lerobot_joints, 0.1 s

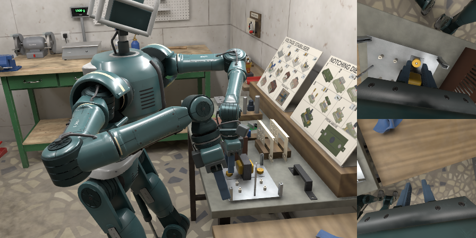R joints 80 74 -68 119 -104 92 22, 444 -354 1052, 33 -11 -94, 31 -93 21, 27. L joints 94 16 -111 103 -91 70 -66, 390 14 898, 1 0 -100, -45 89 0, 27. Torso joints 420. Base. Camera 576 -1027 1524, -31 87 -38, 95 32 -4
{"right_j1.pos": 79.8, "right_j2.pos": 74.2, "right_j3.pos": -68.2, "right_j4.pos": 118.6, "right_j5.pos": -104.3, "right_j6.pos": 92.1, "right_j7.pos": 21.7, "right_grip.pos": 25, "left_j1.pos": 93.8, "left_j2.pos": 15.6, "left_j3.pos": -110.6, "left_j4.pos": 103.1, "left_j5.pos": -91.3, "left_j6.pos": 70.2, "left_j7.pos": -65.8, "left_grip.pos": 25, "t1.pos": 420.3, "forward.pos": 0.0, "left.pos": 0.0, "turn_left.pos": 0.0}

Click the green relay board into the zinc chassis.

{"right_j1.pos": 79.8, "right_j2.pos": 74.2, "right_j3.pos": -68.2, "right_j4.pos": 118.6, "right_j5.pos": -104.3, "right_j6.pos": 92.1, "right_j7.pos": 21.7, "right_grip.pos": 25, "left_j1.pos": 98.0, "left_j2.pos": 17.1, "left_j3.pos": -106.9, "left_j4.pos": 105.1, "left_j5.pos": -86.7, "left_j6.pos": 74.0, "left_j7.pos": -66.3, "left_grip.pos": 25, "t1.pos": 420.3, "forward.pos": -0.1, "left.pos": 0.0, "turn_left.pos": 0.0}
